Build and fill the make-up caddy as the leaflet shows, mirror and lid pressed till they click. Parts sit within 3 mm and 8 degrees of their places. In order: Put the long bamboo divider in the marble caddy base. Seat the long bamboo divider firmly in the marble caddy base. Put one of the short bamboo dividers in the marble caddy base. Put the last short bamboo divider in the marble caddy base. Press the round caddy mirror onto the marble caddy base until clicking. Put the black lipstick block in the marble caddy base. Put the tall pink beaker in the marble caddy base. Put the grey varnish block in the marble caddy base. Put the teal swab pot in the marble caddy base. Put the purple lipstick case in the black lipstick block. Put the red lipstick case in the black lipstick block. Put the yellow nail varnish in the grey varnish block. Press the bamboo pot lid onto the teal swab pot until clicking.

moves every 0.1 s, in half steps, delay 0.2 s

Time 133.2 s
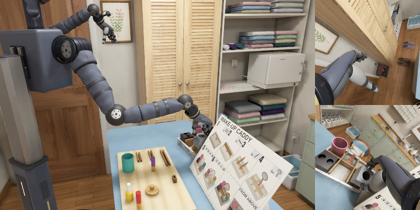C519 R548628497501600500593500538052t515512624i524580625m506579625r490543556l478542551e449586467 L414517638500600500451500413096t515512623i521394624m504394625r487393622l472396602e327500626

R498506501497498499500
R498516501
R499528498
R500534500
R500536500
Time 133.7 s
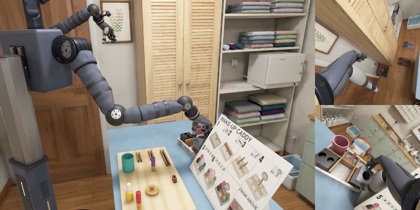C519 R548631497501600498592500538052t515512624i524580625m506579625r490543556l478542551e449586467 L414517638500600500451500413096t515512623i521394624m504394625r487393622l472396602e327500626

R498536501499500498500
R496532500501500494500
R493526497504500491500
R495516496
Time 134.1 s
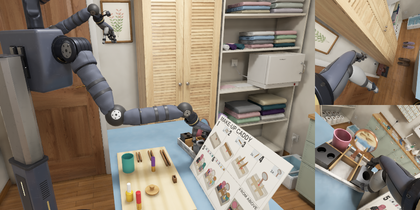C519 R548640497502600499592498538052t515512624i524580625m506579625r490543556l478542551e448588469 L414517638500600500451500413096t515512623i521394624m504394625r487393622l472396602e327500626

R497512499
hold
hold
hold
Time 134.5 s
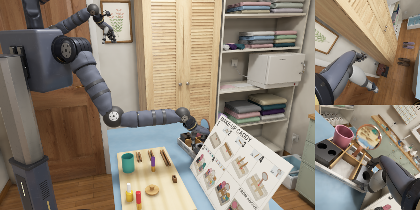C519 R547642497505600500592495538052t515512624i524580625m506579625r490543556l478542551e446589469 L414517638500600500451500413096t515512623i521394624m504394625r487393622l472396602e327500626

hold
hold
Rt500508499i500497500m500496499
Rt500499500i500499500m500499500
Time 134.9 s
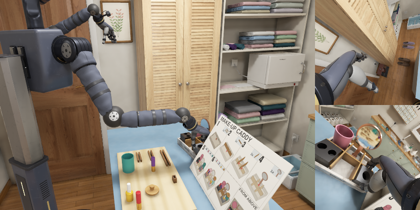C519 R547642497505600500592495538052t515512624i524580625m506579625r490543556l478542551e446589469 L414517638500600500451500413096t515512623i521394624m504394625r487393622l472396602e327500626

Rt500498500i500502500m500501500
Rt500498500i500503500m500503500
Rt500497500i500505500m500504500
Rt500493500i500508500m500509500r500499502l500499501
Rt500494500i500507500r500497503l500500503
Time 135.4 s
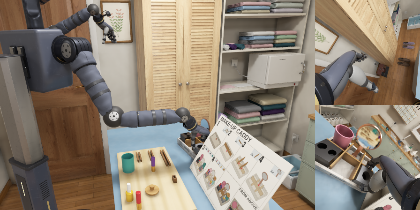C519 R547642497505600500592495538056t515510624i524581625m506581626r490543556l478542551e446589469 L414517638500600500451500413096t515512623i521394624m504394625r487393622l472396602e327500626

Rt500497500m500507500r500498506l500499504
Rm500502500r500499504
Rr500500503l501497504
Rr500500502l501498503
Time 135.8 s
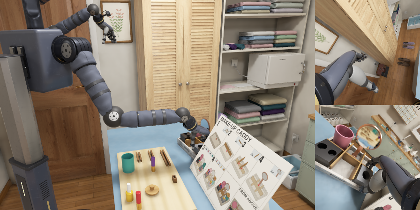C519 R547642497505600500592495538071t515504624i524589625m506590626r490540560l478541555e446589469 L414517638500600500451500413096t515512623i521394624m504394625r487393622l472396602e327500626

Rr500500502l501499503
R499496498r500500502
R497480499r500500502l500500502
R492464498500498500500t500497500i500503500m500503500r500500502
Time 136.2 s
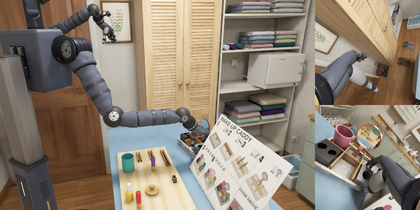C519 R547642497505600500592495538070t515504624i524589625m506590626r490540563l479539558e446589469 L414517638500600500451500413096t515512623i521394624m504394625r487393622l472396602e327500626

R468460490500482500500r500500502
R437464483498464501500
R417472477498452501500
R406478474499448503500
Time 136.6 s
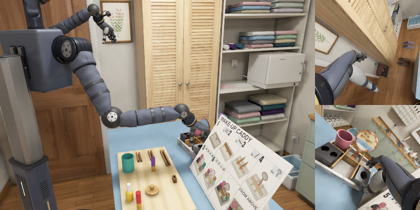C519 R544636496505600500590495543074t515502624i524592625m506592626r490540566l478539560e444589465 L414517638500600500451500413096t515512623i521394624m504394625r487393622l472396602e327500626

R400482473499444503500
R400484473499444503500
R401486475499444503500
R403488473499444503500
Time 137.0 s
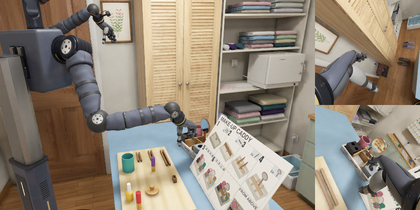C519 R522630490505600500564497577076t515501624i524592625m506593626r490540566l478539560e430585446 L414517637500600500451500413096t515512623i521394624m504394625r487393622l472396602e327500626

R402490472499444503500
R403494473499444503500
R408496473499444503500
R409498475500444504500
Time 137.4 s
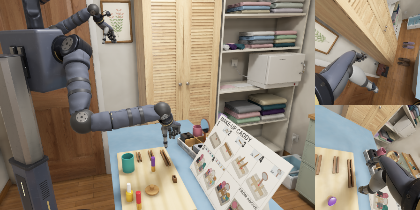C519 R504628485504600501532498595076t515501624i524592625m506593626r490540566l478539560e422580438 L414517638500600500451500413096t515512623i521394624m504394625r487393622l472396602e327500626

R409500475499444503500
R407502476499444503500
R406504474498444504500
R408504473498446504500
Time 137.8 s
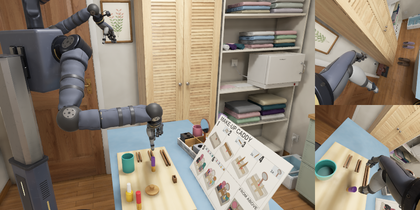C519 R481627478503600501486500599076t515501624i524592625m506593626r490540566l478539560e413572428 L414517638500600500451500413096t515512623i521394624m504394625r487393622l472396602e327500626

R414506476499448503500
R423508480499452503500e470492493
R448518485499468503500e472516513
R474524493499486503500e483518515
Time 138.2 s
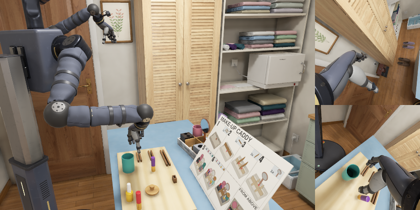C519 R464628473501600500453500588076t515501624i524592625m506593626r490540566l478539560e408567424 L414517638500600500451500413096t515512623i521394624m504394625r487393622l472396602e327500626

R492518498
hold
R500502500
hold
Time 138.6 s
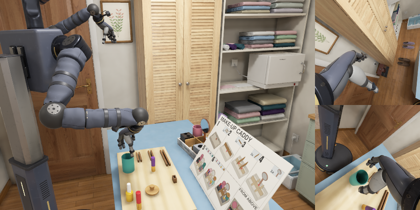C519 R457632471500600500440500580076t515501624i524592625m506593626r490540566l478539560e404569426 L414517638500600500451500413096t515512623i521394624m504394625r487393622l472396602e327500626

hold
hold
hold
R500516500
R500534500t500505500i500495500m500496500
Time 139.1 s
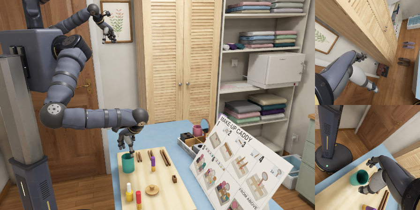C519 R457632471500600500440500580076t515501624i524592625m506593626r490540566l478539560e404570426 L414517638500600500451500413096t515512623i521394624m504394625r487393622l472396602e327500626

R501538502t500513500i500487500m500488500
R501532502i500487500
R500518500t500501500i500499500m500500499
Rt501513499i499494500m500494499r500500499l500500499
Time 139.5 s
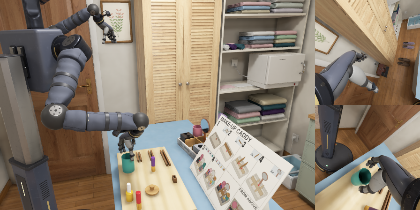C519 R457639471499600500440500580061t515509624i524584625m506585626r490540566l478539560e405572428 L414517638500600500451500413096t515512623i521394624m504394625r487393622l472396602e327500626

Rt502533493i499485498m500485496r500500497l501500497
Rt505551482i498473495m499474493
Rt504546483r500500497
Rt504541486i498476495m500478494r500500497l501501497
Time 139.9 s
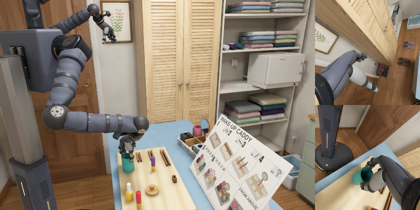C519 R457640471500600500440500580050t515516624i524580625m506581625r490540564l479539558e405572428 L414517638500600500451500413096t515512623i521394624m504394625r487393622l472396602e327500626

Rt503532491i498480497m500482496
Rt502524495i498485498m501486498r500500497
R500496500t501516497i498489499m500490499r500500497l500500498
R500484500t500509498i499493499m500494499l500500498
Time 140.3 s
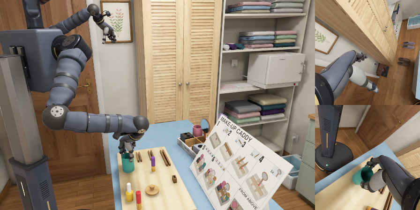C519 R457640471500600500440500580049t515517624i524580625m506581625r490540561l479540555e405572428 L414517638500600500451500413096t515512623i521394624m504394625r487393622l472396602e327500626

R500470500t500507499i499494499m500496499r500501497l500500498
R499466498t500506499i500496499m500497499l500501498
R499470498t500505500i500497500m500498500r499502499l500501500
R500480500t501510500i500496500m500497500
